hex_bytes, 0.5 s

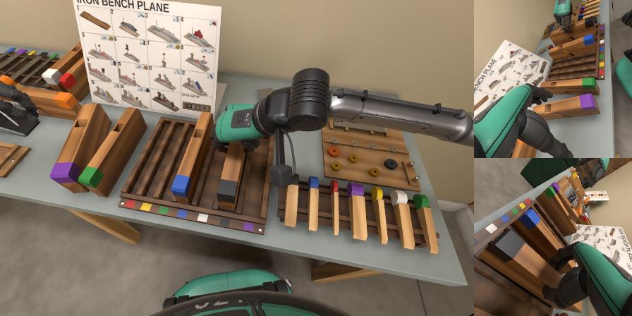R 5 378 281, 6 95 30, -98 0 19, 29, tips 14 24 124, 24 68 125, 6 69 125, -10 43 56, -22 42 51. L -455 307 274, 0 100 0, -88 0 -47, 96, tips 15 12 123, 21 -106 124, 4 -106 125, -13 -107 122, -28 -104 102. Base. Camera 1276, 2 83 56, 100 -2 0

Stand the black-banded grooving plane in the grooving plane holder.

8687FE8777EF825808D9B800800800800800800800800800800800800800800800800800800800800800000800800800800800800800800800800800800800800800800800800
